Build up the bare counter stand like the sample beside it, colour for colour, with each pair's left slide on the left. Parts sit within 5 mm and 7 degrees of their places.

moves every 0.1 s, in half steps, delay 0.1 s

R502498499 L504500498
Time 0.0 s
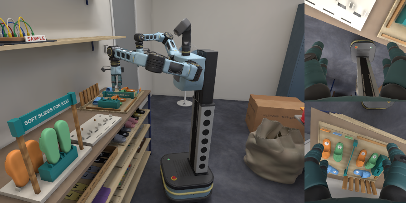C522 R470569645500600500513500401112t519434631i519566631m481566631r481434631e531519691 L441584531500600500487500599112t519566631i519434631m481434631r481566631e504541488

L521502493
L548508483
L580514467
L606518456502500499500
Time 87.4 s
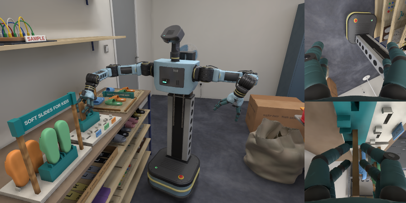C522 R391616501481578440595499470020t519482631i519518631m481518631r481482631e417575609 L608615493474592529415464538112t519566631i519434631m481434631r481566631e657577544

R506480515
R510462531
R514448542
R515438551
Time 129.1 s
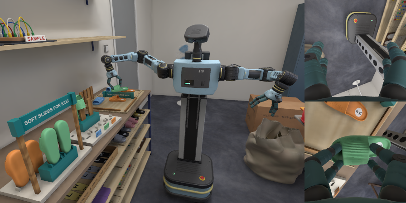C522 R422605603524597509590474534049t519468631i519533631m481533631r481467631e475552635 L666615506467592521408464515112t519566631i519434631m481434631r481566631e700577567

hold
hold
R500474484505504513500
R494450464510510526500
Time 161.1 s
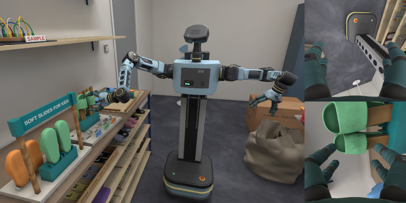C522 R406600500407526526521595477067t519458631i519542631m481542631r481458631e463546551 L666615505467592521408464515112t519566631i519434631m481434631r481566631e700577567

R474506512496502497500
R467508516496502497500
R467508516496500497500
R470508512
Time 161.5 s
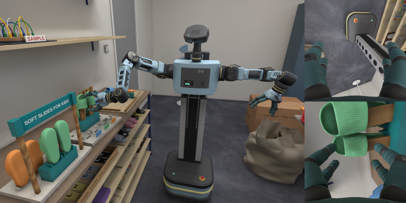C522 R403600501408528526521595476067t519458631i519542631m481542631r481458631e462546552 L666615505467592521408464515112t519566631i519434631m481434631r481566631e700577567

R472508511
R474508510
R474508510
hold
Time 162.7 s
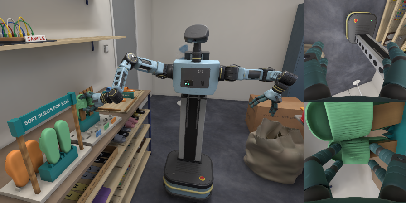C522 R396603503408529525522594475050t519468631i519534631m481535631r481467631e460548554 L666615505467592521408464515112t519566631i519434631m481434631r481566631e700577567

Rt500501499m500495499r500503499
hold
Ri500497500
hold
hold
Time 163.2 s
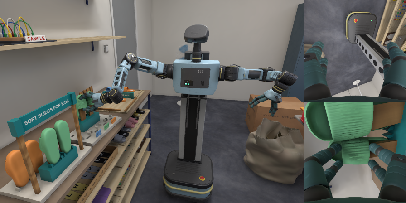C522 R396603503408529525522594475049t519468631i519533631m481534631r481467631e460548554 L666615505467592521408464515112t519566631i519434631m481434631r481566631e700577567

R502494499503500501500
R503490496505500502500
R502486492513500502500
R504486486518500504500
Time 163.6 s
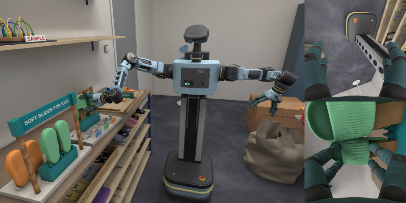C522 R396602503407528526522595477049t519468631i519533631m481534631r481467631e461548553 L666615505467592521408464515112t519566631i519434631m481434631r481566631e700577567

R503488485522500506500
R505488484522500506500
R504490486519500506500
R501494490515500503500
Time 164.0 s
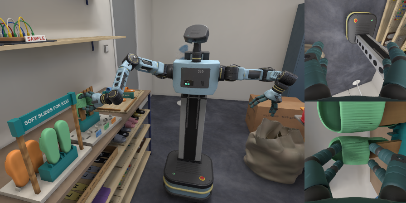C522 R396600500407522529519597487048t519468631i519533631m481534631r481467631e463549549 L666615505467592521408464515112t519566631i519434631m481434631r481566631e700577567

R498502496508500498500
R494510501501500493500
R494514506495500491500
R494514506493500492500
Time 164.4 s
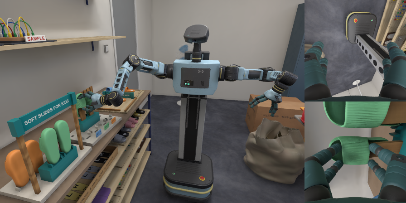C522 R396600499407522530520598493048t519468631i519533631m481534631r481467631e464550547 L666615505467592521408464515112t519566631i519434631m481434631r481566631e700577567

R497512506494500497500e490508510
R498512505495500498500
R500508504
hold
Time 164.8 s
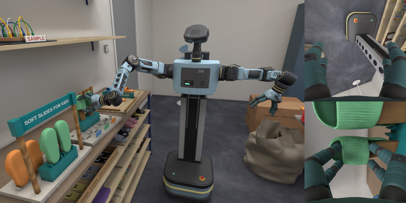C522 R395603499408525529523597489048t519468631i519532631m481534631r481467631e462551548 L666615505467592521408464515112t519566631i519434631m481434631r481566631e700577567

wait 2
Rt500501500i500498500m500497500r500502500
Ri500499500m500499500r500501500
Rt500499500i500501500m500501500r500499500
Rt500498500i500502500m500502500r500498500
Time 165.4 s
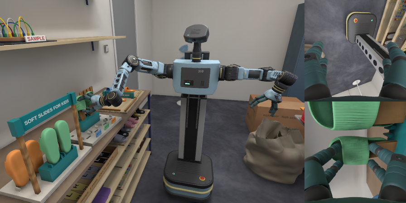C522 R395603499408525529523597489048t519468631i519533631m481534631r481467631e462551548 L666615505467592521408464515112t519566631i519434631m481434631r481566631e700577567

Ri500502500
Rt500498500i500502500m500501500
Rt500494500i500506500m500505500r500494500
Rt500494500i500506500
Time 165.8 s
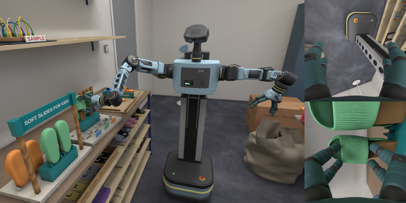C522 R395603499408525529523597489052t519466631i519534631m481535631r481465631e462551548 L666615505467592521408464515112t519566631i519434631m481434631r481566631e700577567

hold
hold
hold
R501500502
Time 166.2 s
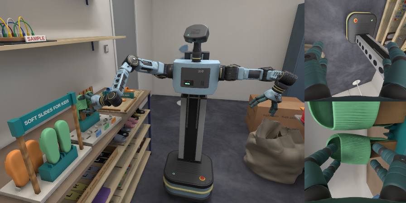C522 R395603499408525529523597489063t519461631i519540631m481539631r481460631e462551548 L666615505467592521408464515112t519566631i519434631m481434631r481566631e700577567

R503500501
R505500502499498498500
R505498502t500497500i500502500m500503500r500498500
R505498502
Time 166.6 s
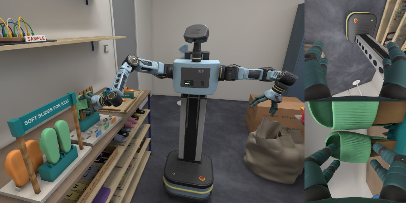C522 R396603499408526529523597489063t519460631i519540631m481539631r481460631e462551548 L666615505467592521408464515112t519566631i519434631m481434631r481566631e700577567

R507498501i500502500r500498500
R520498496
R534496491
R550496486
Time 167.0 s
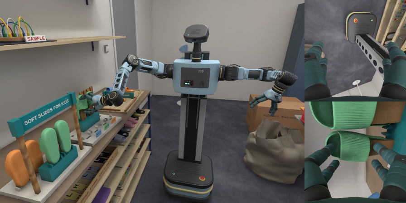C522 R398603499408526528524597489067t519458631i519541631m481542631r481459631e462550548 L666615505467592521408464515112t519566631i519434631m481434631r481566631e700577567

R554496486
R542496489
hold
hold
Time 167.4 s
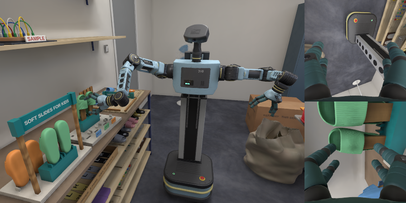C522 R406602496408526528524597489067t519458631i519541631m481542631r481459631e464549546 L666615505467592521408464515112t519566631i519434631m481434631r481566631e700577567

hold
hold
R523488504489502506500
R537478505480504509500
R522482511478504510500
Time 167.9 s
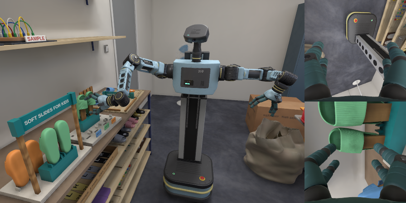C522 R407602496408526528523597488067t519458631i519541631m481542631r481458631e465548546 L666615505467592521408464515112t519566631i519434631m481434631r481566631e700577567

R493494516483502507500
R478502514
hold
hold
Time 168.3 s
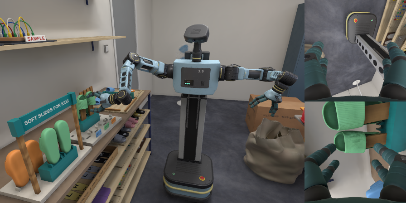C522 R408600498407524527518596477067t519458631i519541631m481542631r481458631e464547548 L666615505467592521408464515112t519566631i519434631m481434631r481566631e700577567

hold
hold
R487502509496500497500
R475506516495498496500
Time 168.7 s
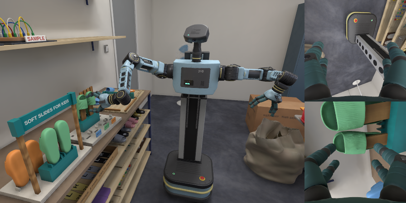C522 R407600498407524527518596477067t519458631i519541631m481542631r481458631e464547548 L666615505467592521408464515112t519566631i519434631m481434631r481566631e700577567

R468508520495498496500
R468508517496498497500
R471506514
R474506510
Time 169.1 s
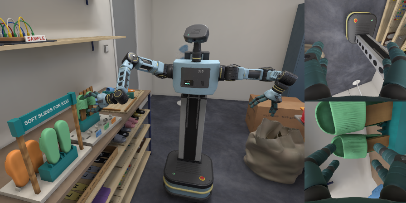C522 R403602500407527526520595475067t519458631i519541631m481542631r481458631e462547551 L666615505467592521408464515112t519566631i519434631m481434631r481566631e700577567

R474506510
R475506509
R482504508
hold
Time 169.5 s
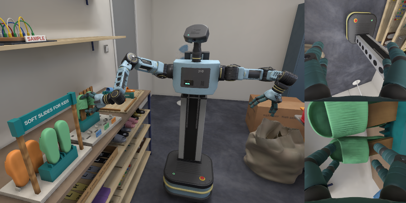C522 R398603502407527525521595475067t519458631i519541631m481542631r481458631e460549552 L666615505467592521408464515112t519566631i519434631m481434631r481566631e700577567

hold
Rt500507500i500494500m500494500r500506500
Rt500513500i500488500m500488500r500512500
Rt500513500i500488500m500488500r500512500
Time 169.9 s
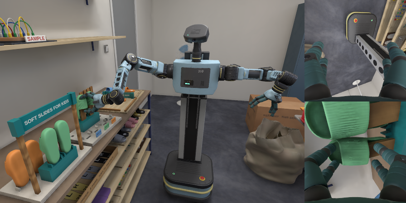C522 R397603502407527525521595475062t519461631i519539631m481540631r481460631e460549553 L666615505467592521408464515112t519566631i519434631m481434631r481566631e700577567

Rt500512500i500488500m500488500r500512500
Rt500501500i500499500m500498500r500502500
Rt500502499i500497499m500495499r500503499
Rt500502499r500503499
hold
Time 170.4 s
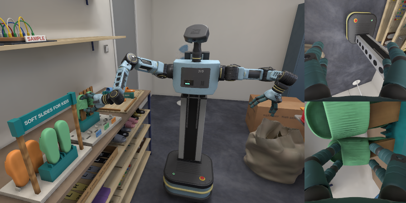C522 R397603502407527525521595475051t519466631i519533631m481536631r481466631e460549552 L666615505467592521408464515112t519566631i519434631m481434631r481566631e700577567

Rt500503500
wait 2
R500494500502500499500
R499488498504500500500
R499484494513500502500
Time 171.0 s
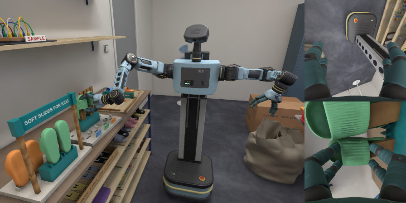C522 R397603502407527526521595476050t519466631i519533631m481536631r481466631e461548552 L666615505467592521408464515112t519566631i519434631m481434631r481566631e700577567

R497484490518500504500
R498484488523500504500
R498486488523500504500
R497490490520500503500
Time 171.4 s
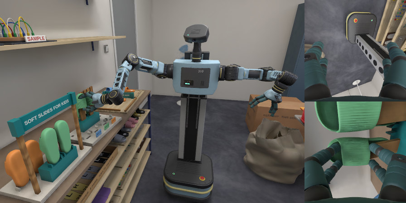C522 R397600500407522528519597487050t519466631i519533631m481536631r481466631e463549548 L666615505467592521408464515112t519566631i519434631m481434631r481566631e700577567

R494494494513500499500
R493502499507500496500
R493508504499500494500
R494512506496500493500
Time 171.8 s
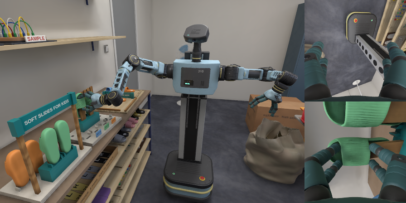C522 R396600499407522530520598492050t519466631i519533631m481536631r481466631e464550547 L666615505467592521408464515112t519566631i519434631m481434631r481566631e700577567

R497514506494500494500
R498514505494500497500
R498512505494500497500
hold
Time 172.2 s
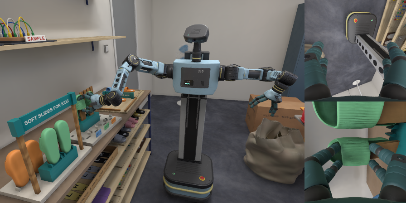C522 R395602499408525529523597489050t519466631i519533631m481536631r481466631e463550548 L666615505467592521408464515112t519566631i519434631m481434631r481566631e700577567

hold
hold
R501502502
R501504502t500502500i500498500m500497500r500503500
Rt500501500i500499500m500499500r500501500
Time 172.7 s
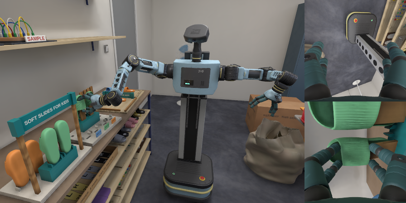C522 R395603499408526529523596488050t519466631i519533631m481535631r481466631e463550548 L666615505467592521408464515112t519566631i519434631m481434631r481566631e700577567

Rt500499500i500501500m500501500r500499500
R499502503500500500500t500497500i500504500m500504500r500497500
Rt500495500i500506500m500506500r500495500
Rm500504500
hold
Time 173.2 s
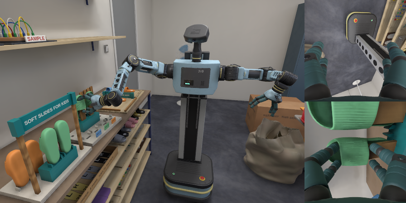C522 R395603499408526529523597488056t519463631i519535631m481538631r481462631e463550548 L666615505467592521408464515112t519566631i519434631m481434631r481566631e700577567

Ri500503500r500499500
hold
hold
R503500501
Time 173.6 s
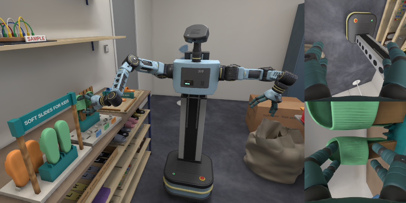C522 R395603499408526529523597488063t519460631i519539631m481540631r481460631e463550548 L666615505467592521408464515112t519566631i519434631m481434631r481566631e700577567

R504500500
Rt500498500i500503500m500502500r500498500
R506498499
R509498500t500498500
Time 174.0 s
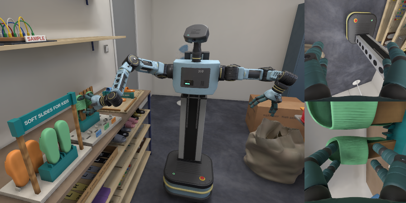C522 R396603499408526529523597488065t519460631i519540631m481540631r481460631e463550547 L666615505467592521408464515112t519566631i519434631m481434631r481566631e700577567

R520498496
R534496491
R547496486
R553494485
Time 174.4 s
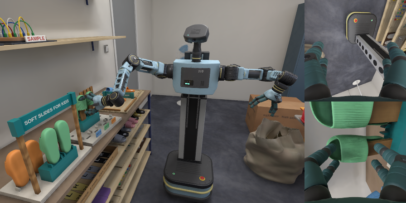C522 R400603498408526529523597488067t519458631i519542631m481541631r481459631e463550547 L666615505467592521408464515112t519566631i519434631m481434631r481566631e700577567

R542496489
hold
hold
hold
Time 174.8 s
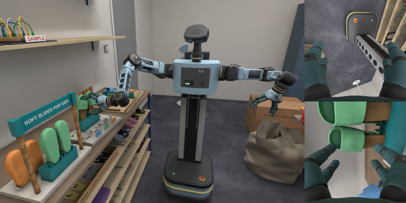C522 R406603496408526529523597488067t519458631i519542631m481541631r481459631e465548545 L666615505467592521408464515112t519566631i519434631m481434631r481566631e700577567

R499500503
hold
R513498507501500502500e496504502
R532496512500500504500
R552494528498500508500
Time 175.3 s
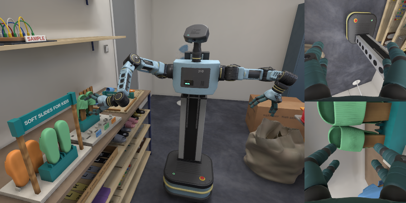C522 R406603496408526529523597489067t519458631i519542631m481541631r481459631e465549545 L666615505467592521408464515112t519566631i519434631m481434631r481566631e700577567

R566492553497500511500
R560492576496500514500
R544494592497502515500
R514500584497502515500
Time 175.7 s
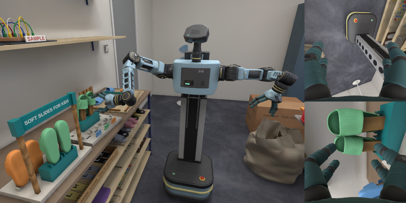C522 R416602503406521528518598488067t519458631i519542631m481541631r481459631e464545549 L666615505467592522408464515112t519566631i519434631m481434631r481566631e700577567

R482504562
R467506536
hold
hold
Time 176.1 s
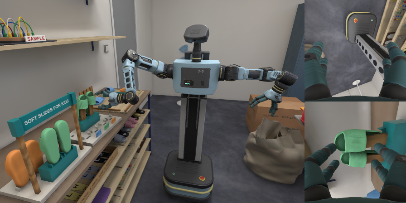C522 R415602514405515528511598486067t519458631i519542631m481541631r481459631e460544557 L666615505467592521408464515112t519566631i519434631m481434631r481566631e700577567

R497500504
hold
hold
R486502508496504497500
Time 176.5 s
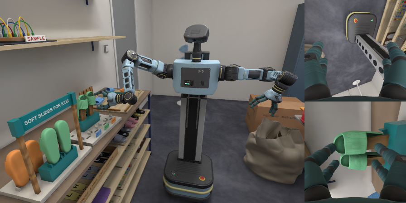C522 R414602514405515528511598486067t519458631i519542631m481541631r481459631e460544557 L666615505467592521408464515112t519566631i519434631m481434631r481566631e700577567

R474504512493508495500
R468504513493508495500
R468504513
R470504512498502496500
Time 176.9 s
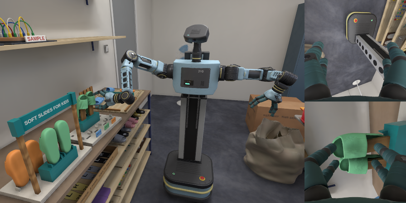C522 R410603516407518531513598483067t519458631i519542631m481541631r481459631e459545558 L666615505467592521408464515112t519566631i519434631m481434631r481566631e700577567

R472502511
R474504510
R475502509
R483502507
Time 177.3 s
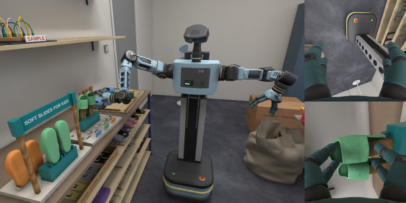C522 R405603517407519532514597482067t519458631i519542631m481541631r481459631e458545560 L666615505467592521408464515112t519566631i519434631m481434631r481566631e700577567

R491500505
hold
Rt500506500i500493500m500494500r500506500
Rt500512500i500487500m500488500r500512500
